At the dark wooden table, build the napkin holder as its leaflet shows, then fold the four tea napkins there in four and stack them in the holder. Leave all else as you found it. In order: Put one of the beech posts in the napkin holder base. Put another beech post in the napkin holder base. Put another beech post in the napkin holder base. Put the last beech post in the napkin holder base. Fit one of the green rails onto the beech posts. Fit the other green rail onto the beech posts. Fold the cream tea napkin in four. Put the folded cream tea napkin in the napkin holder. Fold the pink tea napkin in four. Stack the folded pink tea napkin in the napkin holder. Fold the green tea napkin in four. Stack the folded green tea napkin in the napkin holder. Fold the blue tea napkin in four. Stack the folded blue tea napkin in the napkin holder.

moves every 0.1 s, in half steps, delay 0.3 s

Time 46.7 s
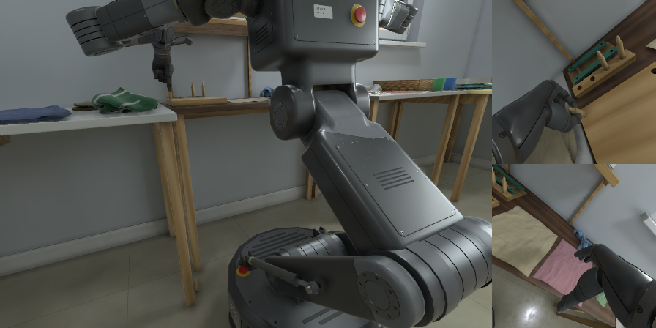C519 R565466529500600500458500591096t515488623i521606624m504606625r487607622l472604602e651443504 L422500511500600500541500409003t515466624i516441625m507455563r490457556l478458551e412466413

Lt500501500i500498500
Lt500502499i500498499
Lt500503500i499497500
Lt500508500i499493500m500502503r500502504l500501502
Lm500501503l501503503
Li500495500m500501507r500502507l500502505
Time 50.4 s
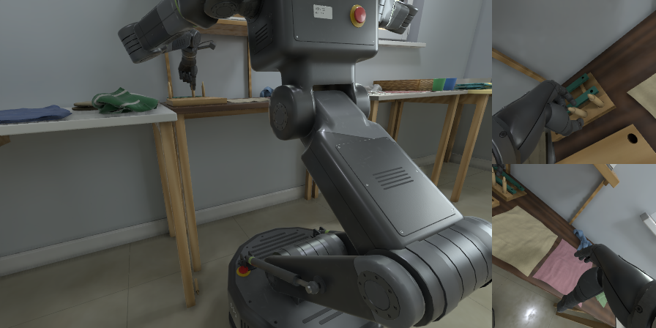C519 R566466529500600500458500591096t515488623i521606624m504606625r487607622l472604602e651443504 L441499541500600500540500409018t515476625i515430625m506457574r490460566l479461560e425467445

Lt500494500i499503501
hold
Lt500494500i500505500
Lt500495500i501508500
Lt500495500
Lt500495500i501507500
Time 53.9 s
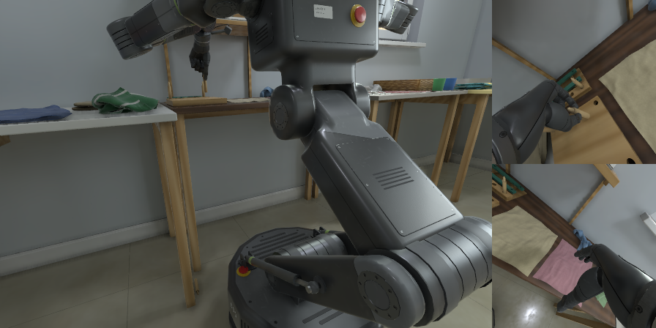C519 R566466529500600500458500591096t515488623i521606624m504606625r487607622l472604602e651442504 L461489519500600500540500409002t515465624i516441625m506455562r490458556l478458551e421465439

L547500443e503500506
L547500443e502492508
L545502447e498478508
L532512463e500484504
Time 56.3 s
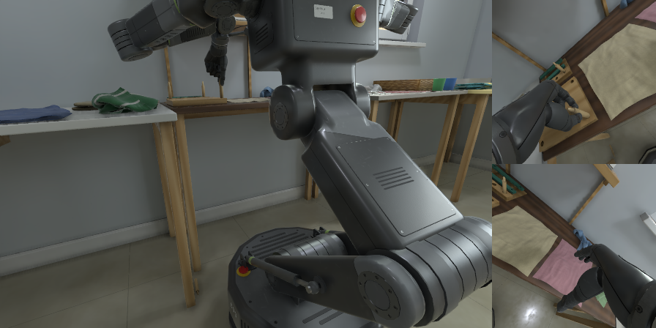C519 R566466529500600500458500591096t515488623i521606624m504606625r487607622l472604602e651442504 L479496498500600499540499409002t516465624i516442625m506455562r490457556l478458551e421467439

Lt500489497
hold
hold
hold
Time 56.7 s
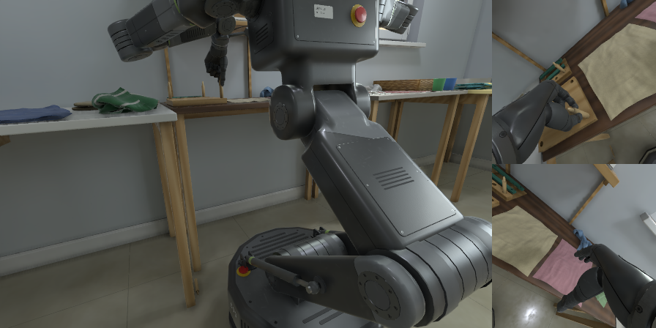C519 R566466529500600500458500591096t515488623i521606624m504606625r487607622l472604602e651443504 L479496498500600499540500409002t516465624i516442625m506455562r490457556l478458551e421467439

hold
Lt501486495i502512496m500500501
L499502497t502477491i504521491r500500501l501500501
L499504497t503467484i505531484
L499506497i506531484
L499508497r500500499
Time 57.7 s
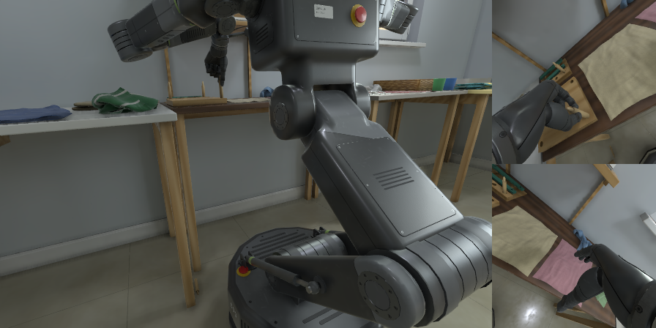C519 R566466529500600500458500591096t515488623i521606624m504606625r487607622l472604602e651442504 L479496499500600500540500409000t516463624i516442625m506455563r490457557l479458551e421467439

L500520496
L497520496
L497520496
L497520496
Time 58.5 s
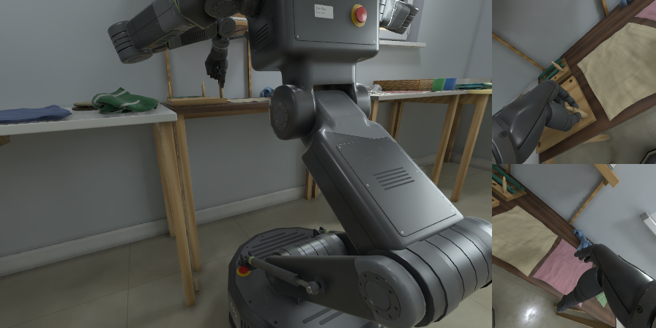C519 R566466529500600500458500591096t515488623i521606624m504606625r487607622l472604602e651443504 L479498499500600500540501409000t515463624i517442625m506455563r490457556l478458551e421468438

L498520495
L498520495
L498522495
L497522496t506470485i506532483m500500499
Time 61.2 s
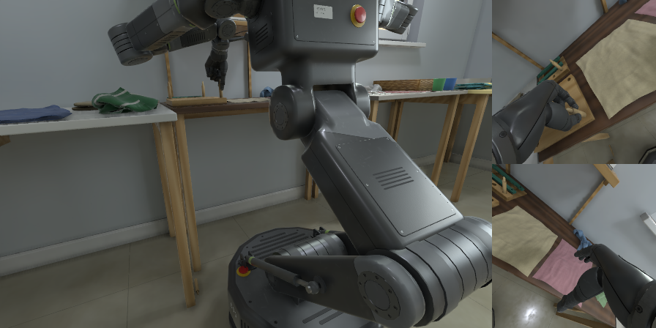C519 R566466529500600500458500591096t515488623i521606624m504606625r487607622l472604602e651443504 L479500498500600499540499408001t514465624i516442625m506455562r490457556l478458551e422469438

Li502512496
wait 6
L501500498
L501502498
L501506498
L498504499
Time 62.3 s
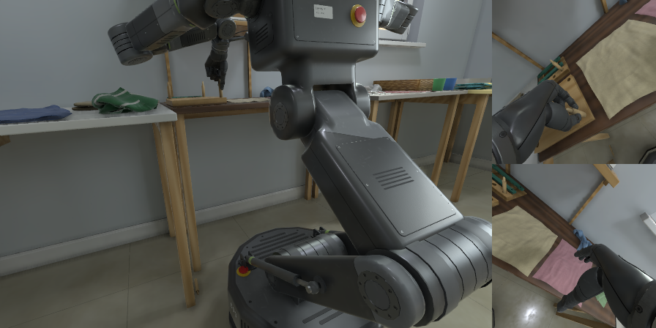C519 R566466529500600500458500591096t515488623i521606624m504606625r487607622l472604602e651442504 L479500498500600499540500409002t514465624i516442626m506455562r490457556l478458551e422469438

hold
hold
L499502497
hold
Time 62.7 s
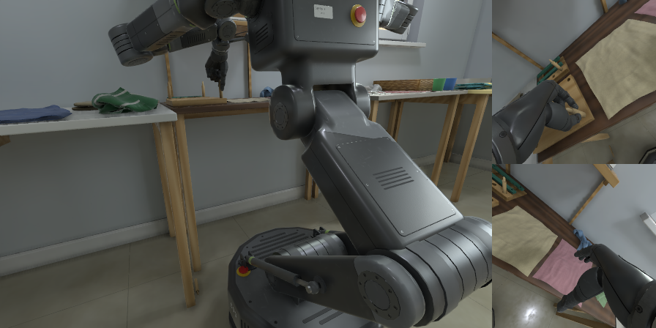C519 R566466529500600500458500591096t515488623i521606624m504606625r487607622l472604602e651442504 L479501498500600500540500409001t514465624i516442626m506455562r490457556l478458551e422470438

hold
Lt501493498i501506498
Lt501500500i500501500
Lt500501500i500499500
Lt500502500i500499500
Lt500502500i500498500
Lt500503500i499497500
Lt500508500i499492500m500500502r500500503l500501503
Lt501509500i499491500m500502508r500501504
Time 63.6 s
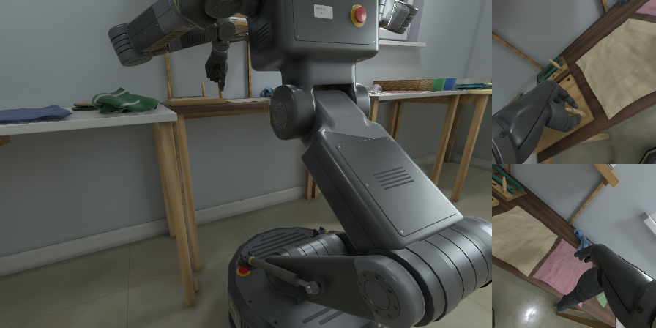C519 R566466529500600500458500591096t515488623i521606624m504606625r487607622l472604602e651443504 L479501499500600500540500409004t514467624i516440626m506455562r490457556l478458551e422470437

Lm500501508r500503504l501502506
Lt501503500m500500512r500502505l500501504
Lm500499510r500501505l500500503
Lm500499508r500499503l500500502
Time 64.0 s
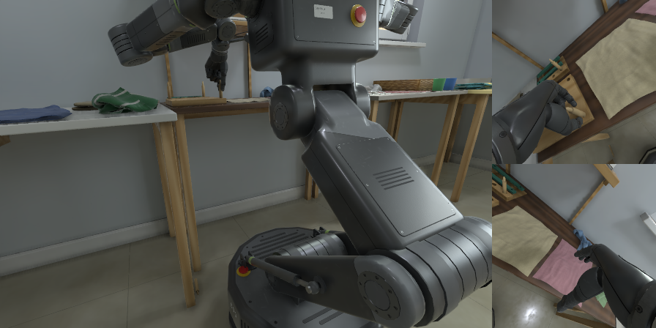C519 R566466529500600500458500591096t515488623i521606624m504606625r487607622l472604602e651443504 L479501498500600499540500409016t514475624i515431626m506457566r490458559l478459553e422470437

Lm499499506r500500502
Lr500500502l501500501
Lm500499500l501500501
Lm500501496
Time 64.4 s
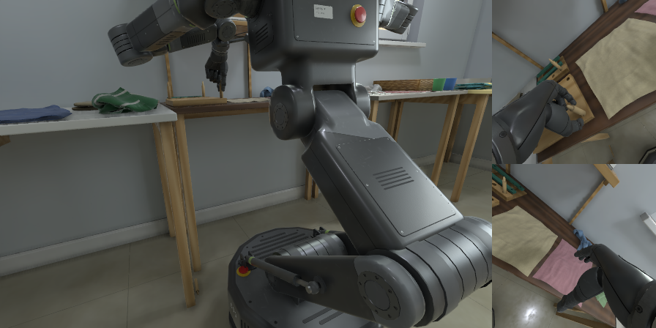C519 R566466529500600500458500591096t515488623i521606624m504606625r487607622l472604602e651443504 L479501498500600499540500409019t515476624i515429626m506456578r490460564l478460558e422470437

Lm500501495l500501501
L499496497m500501498
L499482497m500500498
L499466497
L499442497e498466512
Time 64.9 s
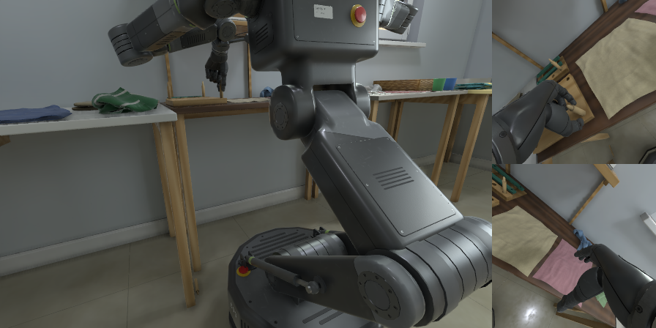C519 R566466529500600500458500591096t515488623i521606624m504606625r487607622l472604602e651443504 L479501498500600499540499409019t515476624i515430626m506456576r490460566l479461559e422470437

L497430501e494446515
L487436520501498498500e493438510
L474460543e494456506
L462482561
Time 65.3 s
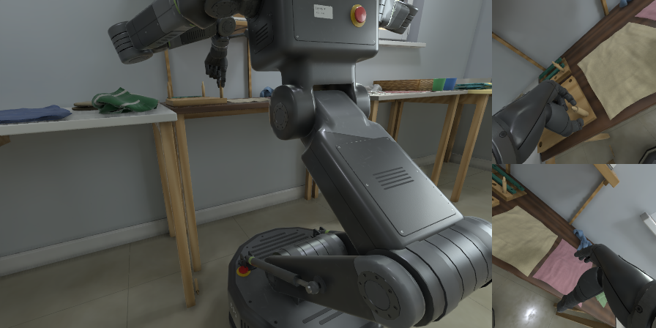C519 R566466529500600500458500591096t515488623i521606624m504606625r487607622l472604602e651442504 L479496498500600499540500409019t515476624i515430626m506456575r490460566l478461560e422467439

L458492568
L459496571
L462498570502500501500
L461498572
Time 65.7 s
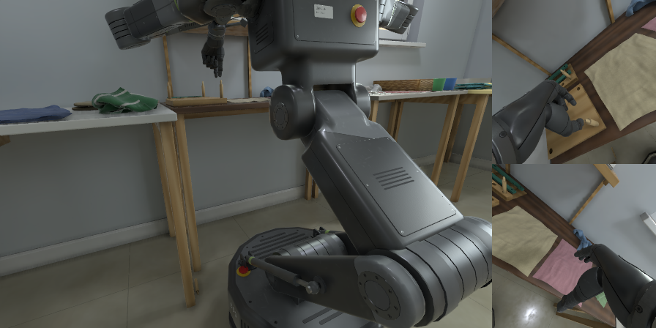C519 R566467529500600500458500591096t515488623i521606624m504606625r487607622l472604602e651443504 L475487505500600499541499409019t515476624i515430626m506456575r490460566l478461560e421459440

L461498572
L459498571
L459498571
L460498569
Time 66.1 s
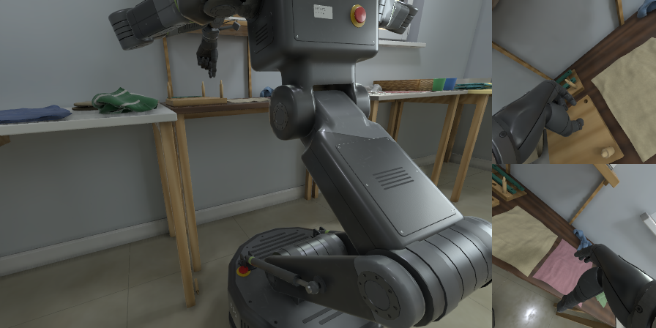C519 R566466529500600500458500591096t515488623i521606624m504606625r487607622l472604602e651443504 L467487519500600499541499409019t515476624i515430626m506456575r490460566l478461560e422459443

L460498569
L460500569
L462508566
L475532546
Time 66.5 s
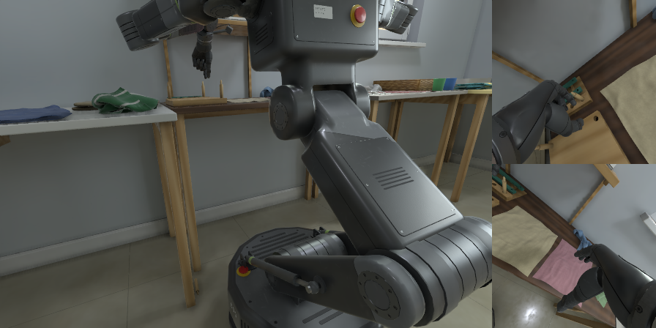C519 R566466529500600500458500591096t515488623i521606624m504606625r487607622l472604602e651443504 L459487533500600499541499409019t515476624i515430626m506456575r490460566l478461560e425458448

L486556522
L494564503
L497550496
L499526497
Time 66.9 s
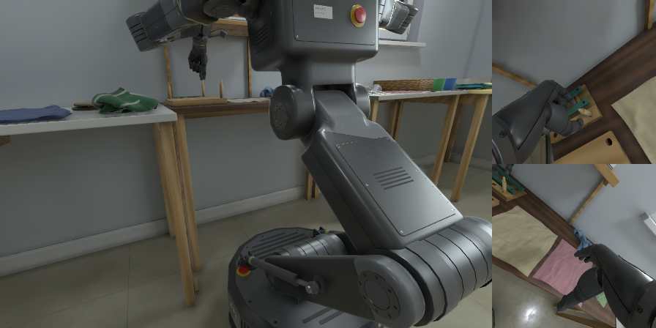C519 R566466529500600500458500591096t515488623i521606624m504606625r487607622l472604602e651443504 L453489546500600499541499409019t515476624i515430626m506456575r490460566l478461560e430459453

hold
hold
hold
L499498497t500495500i500507500
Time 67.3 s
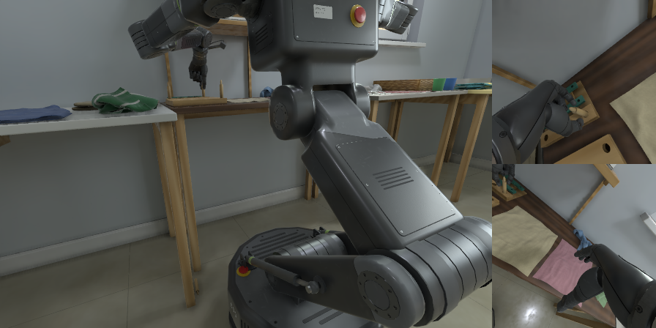C519 R566466529500600500458500591096t515488623i521606624m504606625r487607622l472604602e651443504 L452499546500600500541500409019t515476624i515430626m506456575r490460566l478461560e430464452

hold
Lt500495500i500508499
Lt500496500i501508499
Lt500496500
Lt500496500i500505500
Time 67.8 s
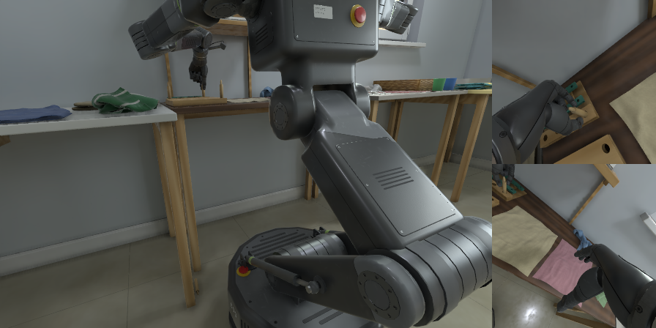C519 R566466529500600500458500591096t515488623i521606624m504606625r487607622l472604602e651443504 L452500546500600500541500409013t515473624i515435626m506456574r490460566l478461560e430464452

Lt500495500i500504500
Lt500498499i500502499
Lt501494498i501506497m500500498r500500498l500499498
Lt501491497i502509496m500500497r500500497l501500497
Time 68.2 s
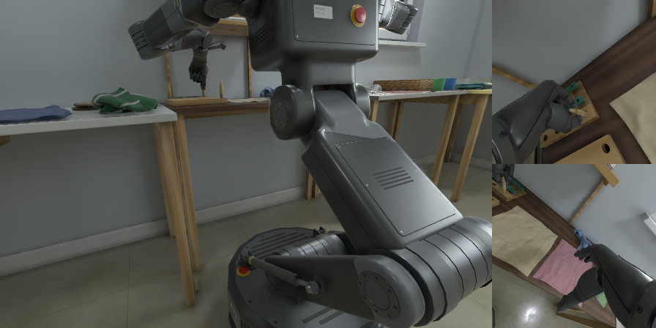C519 R566466529500600500458500591096t515488623i521606624m504606625r487607622l472604602e651443504 L452499546500600500541500409005t515469625i516442625m506456574r490460566l478461560e430464452

Lt501490497m500500497r500500497l501499497
Lt501490497i501509497m500500497r500500497l501499497
Lm500500497r500500497
Lm500500497r500500497l500500498
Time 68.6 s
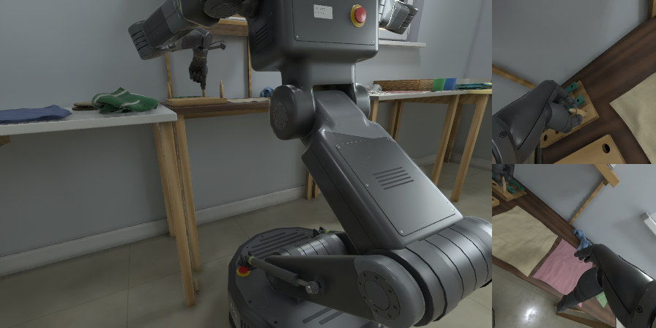C519 R566466529500600500458500591096t515488623i521606624m504606625r487607622l472604602e651443504 L452500546500600500541500409003t515468624i516443625m506456573r490460564l479461558e430464452

Lt501490497i502510497m500500497r500500497l500500498
Lm500500497l500500498
L499488497m500500497r500499497l500499498
L498476499498500499500
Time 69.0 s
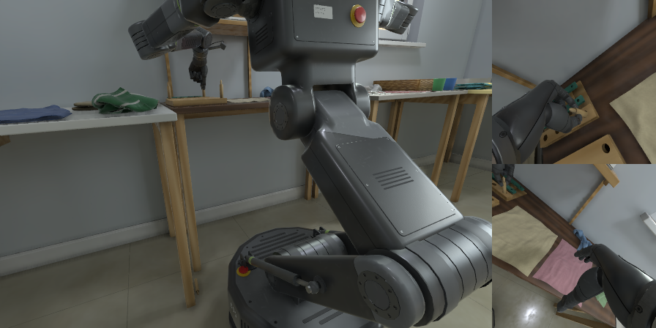C519 R566466529500600500458500591096t515488623i521606624m504606625r487607622l472604602e651443504 L452500546500600500541500409003t515467624i516443625m506456569r490460561l479460555e430464452

L498460499497500496500m500500497l500499498
L499454497r500499499e501472507
L508460486497500496500
L515470472
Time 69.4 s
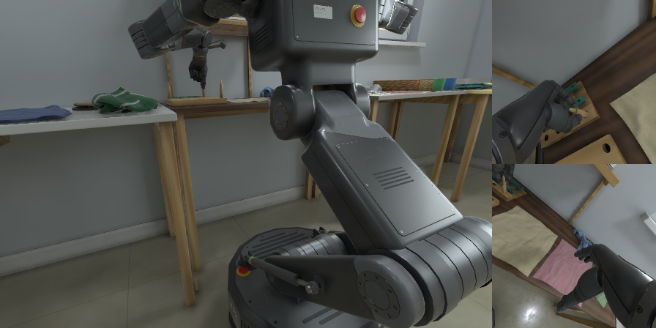C519 R566466529500600500458500591096t515488623i521606624m504606625r487607622l472604602e651443504 L452498546500600500541500409003t515467624i517443625m506456566r490459557l478459552e430463452

L524484461m500499499r499499499
L527492455
L529498455
L528500454498500499500
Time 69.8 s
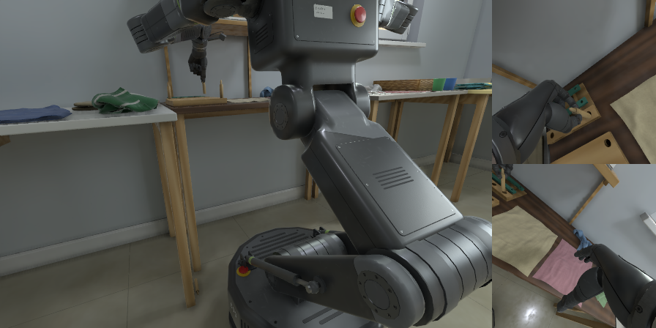C519 R566466529500600500458500591096t515488623i521606624m504606625r487607622l472604602e651442504 L453491544502600498541497409003t515467624i517443625m506456563r490458557l478459551e429459453

L529500455
L526502457
L519510469
L509516484
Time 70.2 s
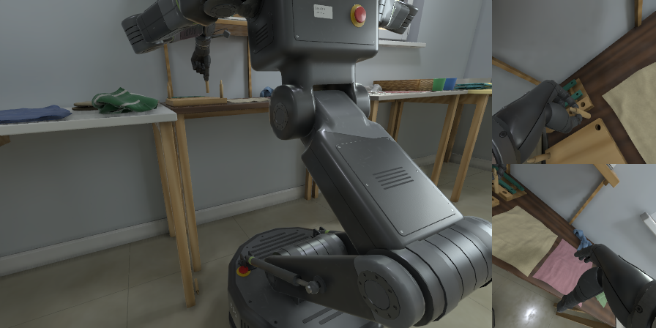C519 R566466529500600500458500591096t515488623i521606624m504606625r487607622l472604602e651442504 L459490536502600498541497409003t515467624i517443625m506454563r490458556l478459551e427460449

L503516495
L499506497
hold
hold
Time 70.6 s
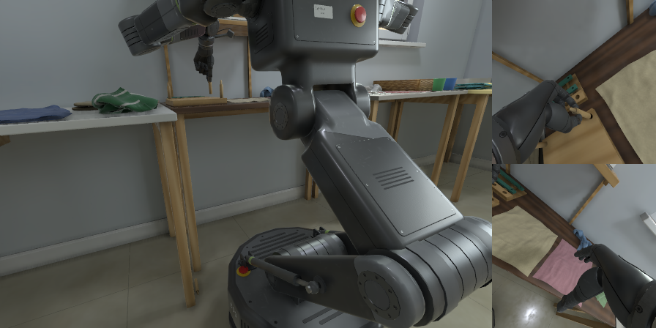C519 R566466529500600500458500591096t515488623i521606624m504606625r487607622l472604602e651442504 L463492531502600497541497409003t515467624i517443625m506454563r490458556l478459551e426462447

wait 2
L500500500501500503500
L500504500502500505500
hold
L499500497
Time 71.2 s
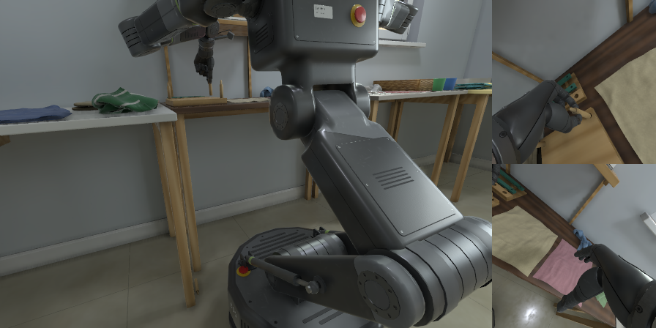C519 R566466529500600500458500591096t515488623i521606624m504606625r487607622l472604602e651442504 L463493530503600497541496409003t515467624i517443625m506454563r490458556l478459551e426463447

hold
hold
L499500497
L499502497t502490497r500499500
L498504495
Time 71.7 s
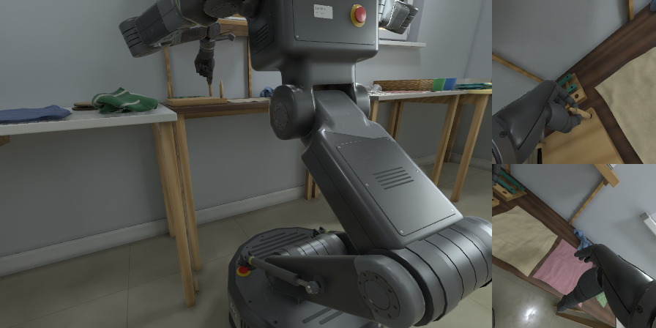C519 R566466529500600500458500591096t515488623i521606624m504606625r487607622l472604602e651442504 L462494531500600498541498409003t515467624i517443625m506454563r490458556l478459551e426463447

L498506495
L499506497e497498496
L499506497
L499508497
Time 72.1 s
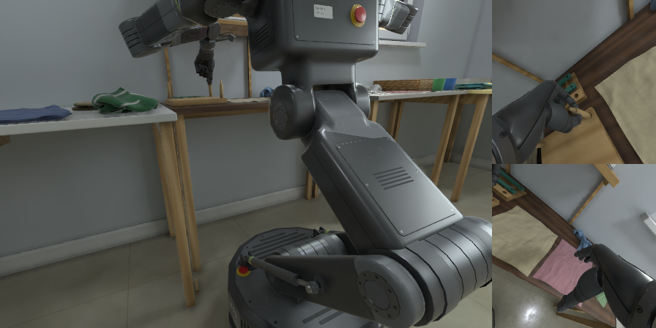C519 R566466529500600500458500591096t515488623i521606624m504606625r487607622l472604602e651442504 L462495530500600498541498409003t516467624i517443625m506454563r490457556l478459551e426463447

L499510497
L499498497500500500500
hold
hold
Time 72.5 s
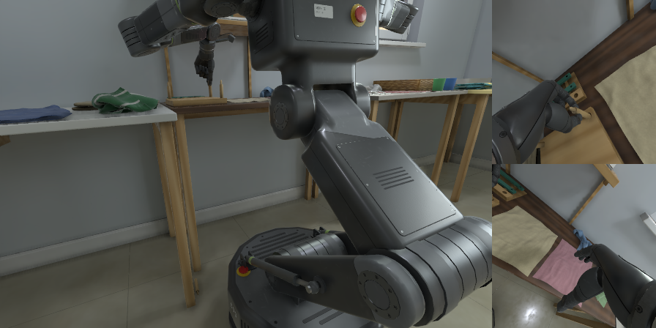C519 R566466529500600500458500591096t515488623i521606624m504606625r487607622l472604602e651442504 L462495531500600498541498409003t516466624i517443625m506454563r490457556l478459551e425463446

hold
hold
hold
hold
L499496497
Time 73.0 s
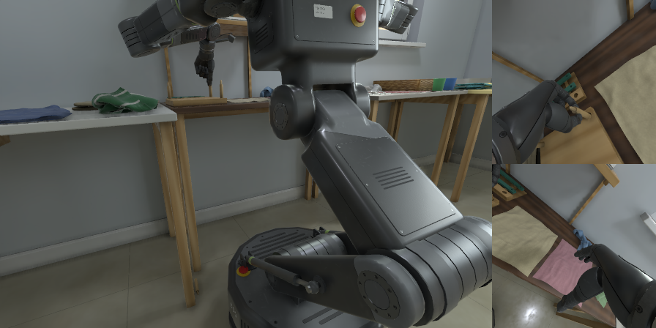C519 R566466529500600500458500591096t515488623i521606624m504606625r487607622l472604602e651442504 L462495530500600498541498409003t516466624i517443625m506454563r490457556l478459551e425463446

L499494497
L499492497502500501500
L499492497506500501500
L500494496508500502500
L500498496508500502500t501492498i501511496
L500498496506500501500
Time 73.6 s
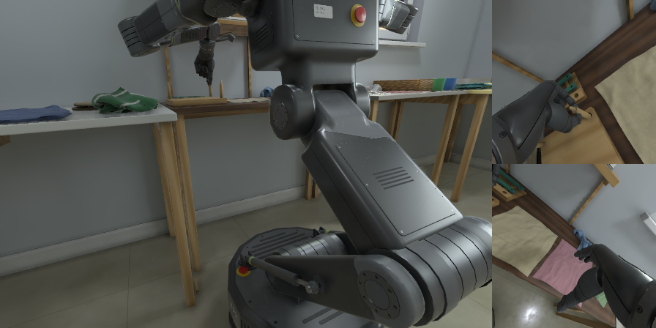C519 R566466529500600500458500591096t515488623i521606624m504606625r487607622l472604602e651442504 L462495530500600499541499409003t516466624i517443625m506454563r490457556l478459551e425463446

hold
hold
hold
hold
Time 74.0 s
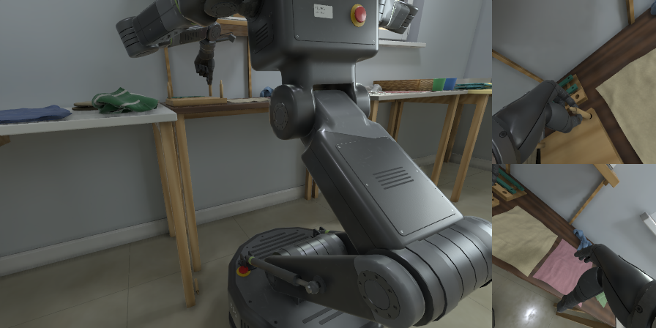C519 R566466529500600500458500591096t515488623i521606624m504606625r487607622l472604602e651442504 L462494530499600503541504409003t516467624i516444625m506455563r490457556l478459551e425463445

L500502500
L501504498
L499506497
L499506497
L499506497
L499506497
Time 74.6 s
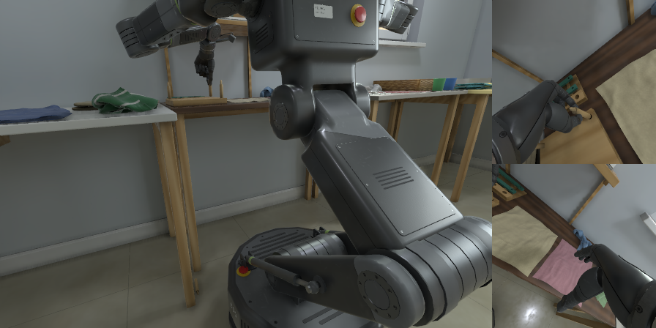C519 R566466529500600500458500591096t515488623i521606624m504606625r487607622l472604602e651442504 L462495530499600504541504409003t516467624i516444625m506455563r490457556l478459551e425464445

L499506497
L499508497
hold
L499498497
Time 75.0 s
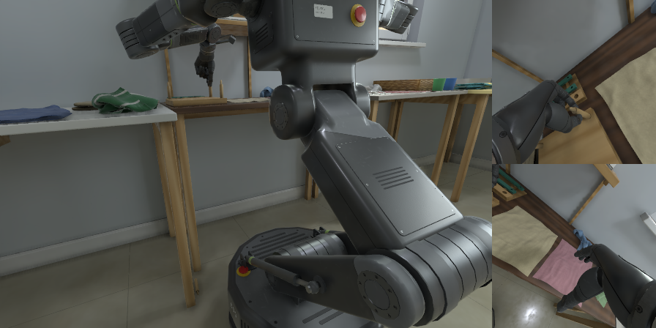C519 R566466529500600500458500591096t515488623i521606624m504606625r487607622l472604602e651442504 L462496530499600504541504409003t516467624i516444625m506455563r490457556l478459551e424464445

hold
hold
hold
hold
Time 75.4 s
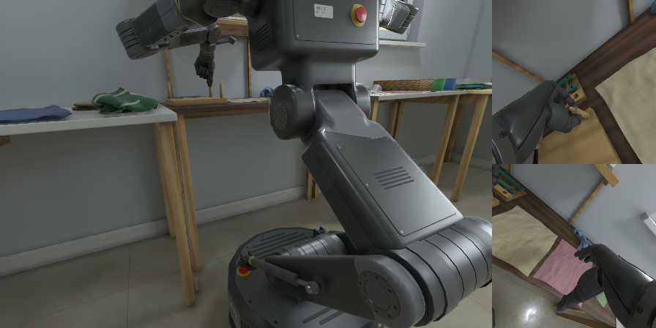C519 R566466529500600500458500591096t515488623i521606624m504606625r487607622l472604602e651442504 L462496530499600504541504409003t516467624i516444625m506455563r490457556l478459551e425465445

hold
Lt502482494i503517493m500501501r500500501l500500501
L499502497t503471488i505527486
L499504497t504469486i506529484
L499506497t503468486i506530484r500500499
L501510498i506530483m500499499
L501512498l500500499
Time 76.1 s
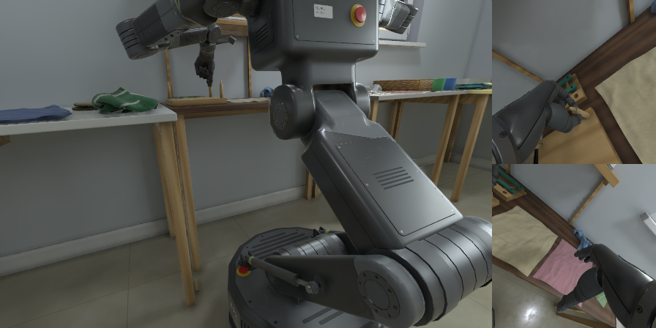C519 R566466529500600500458500591096t515488623i521606624m504606625r487607622l472604602e651442504 L462496530499600504541504409002t516466624i517445625m506456563r490457557l478459551e424465445

L499514497t504469486
L497516496
L497518496
L499520497
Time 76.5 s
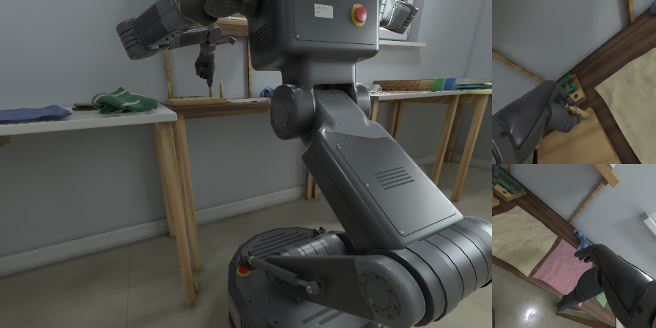C519 R566466529500600500458500591096t515488623i521606624m504606625r487607622l472604602e651442504 L463497530499600504541504409002t515466624i516445625m506455563r490457556l478459551e425465444

L499520497
L499522497
L499522497
L500522496
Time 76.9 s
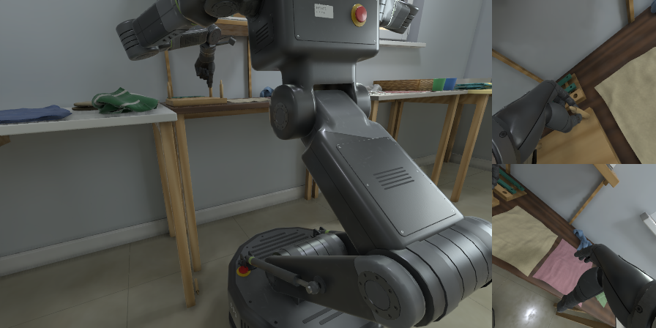C519 R566466529500600500458500591096t515488623i521606624m504606625r487607622l472604602e651442504 L462497530499600504541504409001t515466624i516445625m506455562r490457556l478459551e425466444

L500522496
L500522496
L497522496
L497522496
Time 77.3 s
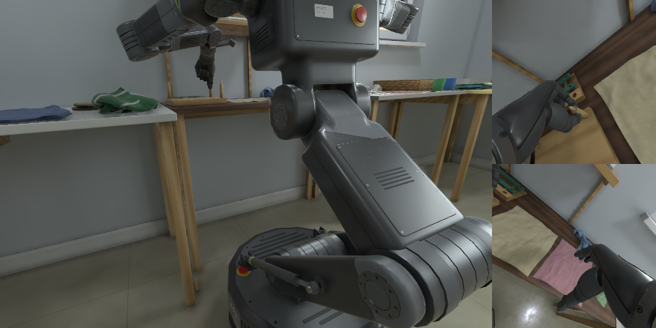C519 R566466529500600500458500591096t515488623i521606624m504606625r487607622l472604602e651442504 L463499530499600504541504409001t515466624i516445625m506455562r490457556l478459551e425466444

L499522497
L500522496
L500522496
L500524496
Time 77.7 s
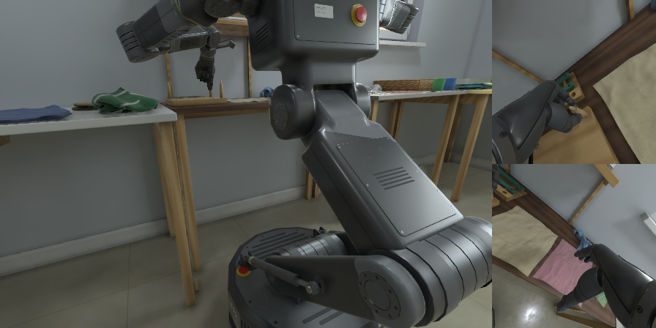C519 R566466529500600500458500591096t515488623i521606624m504606625r487607622l472604602e651442504 L462500530499600504541505409001t515466624i516444625m506455562r490457556l478459551e425467444

hold
hold
hold
hold
L500520496t503474489i505525488
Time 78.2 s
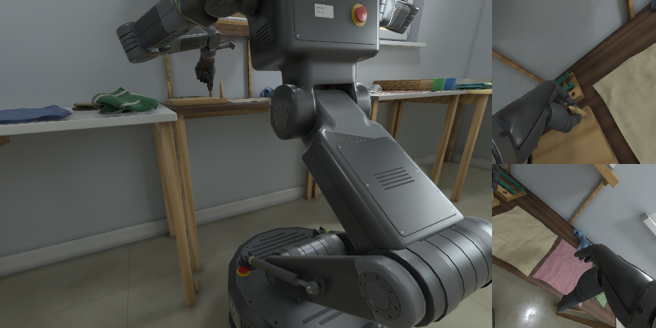C519 R566466529500600500458500591096t515488623i521606624m504606625r487607622l472604602e651442504 L462501530499600505541505409001t515466624i516444625m506455562r490457556l478459551e425468444

L500516496t502478492i504521491
L499514497t502481493i503518492
L499510497t502483494i503517493
L499508497t502485495i503516494
L499504497t502486496i503514495
L499500497t501487496
L499498497i502513495
L501496498t501487496
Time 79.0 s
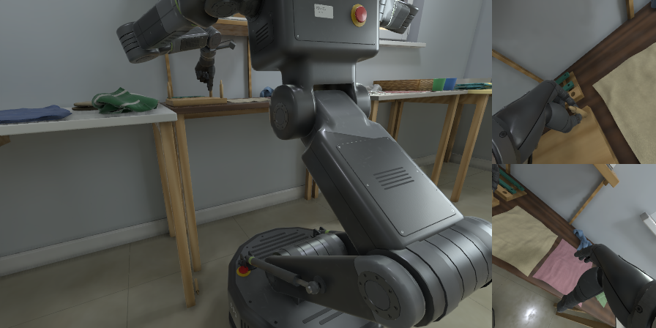C519 R566466529500600500458500591096t515488623i521606624m504606625r487607622l472604602e651442504 L462501530499600504541504409002t515466624i516444625m506455562r490457556l478459551e425467444

L501494498
Lt501488496
L499494497
Li501512495
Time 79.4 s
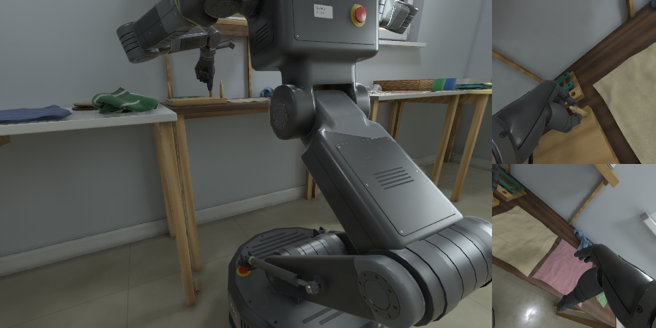C519 R566466529500600500458500591096t515488623i521606624m504606625r487607622l472604602e651442504 L462501530499600503541504409002t515466624i517444625m506455562r490457556l478459551e425467444

hold
Li502512496
hold
hold
L501498498
L501502498
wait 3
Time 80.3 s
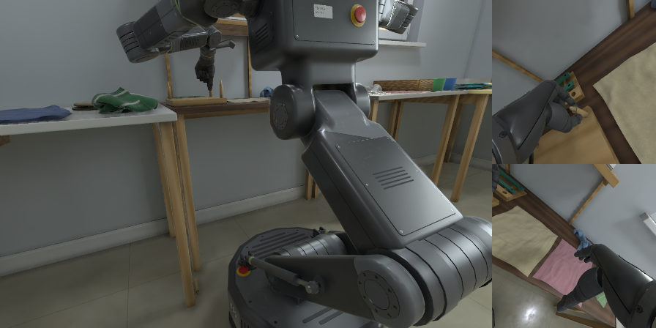C519 R566466529500600500458500591096t515488623i521606624m504606625r487607622l472604602e651442504 L462500530499600504541504409003t515467624i517444625m506455562r490457556l478459551e425467444

hold
hold
L498502499
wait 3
Lt501494498i501506498
Lt501500500i500501500
Lt500501500i500499500
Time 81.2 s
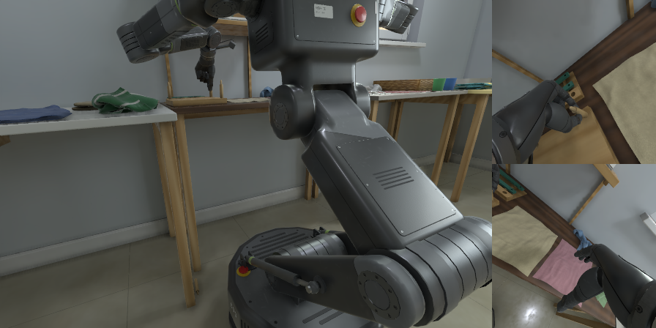C519 R566466529500600500458500591096t515488623i521606624m504606625r487607622l472604602e651442504 L462501530499600504541504409003t515467624i517444625m506455562r490457556l478459551e425467444

Lt500501500i500498500
Lt500502500i500498500
Lt500502500i500497500
Lt500508500i499490500m500501504r500500503l501501503
Lt500507500i499489500m500500505r500501504
Lt500504500i499492500m500501504r500503505l501502506
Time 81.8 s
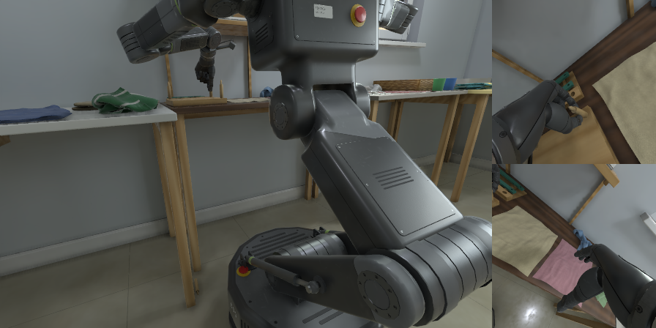C519 R566466529500600500458500591096t515488623i521606624m504606625r487607622l472604602e651442504 L462501530499600503541504409007t515470624i517441626m506455562r490457556l478459551e425467444

Lt500501500m500502505r500502505l500501504
Lm500502505r500500504l500500502
Lm500500502r500499503l500500502
Lm500500502r500500502l501501502
